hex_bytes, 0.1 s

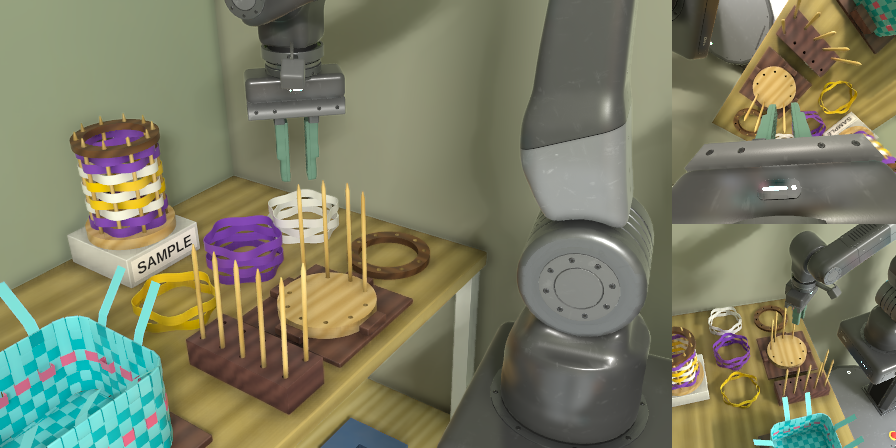R -59 372 839, -2 100 0, -99 -2 -14, 20. Camera 613, -2 47 88, 100 4 0

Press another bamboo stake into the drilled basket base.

92181183F800800800D17
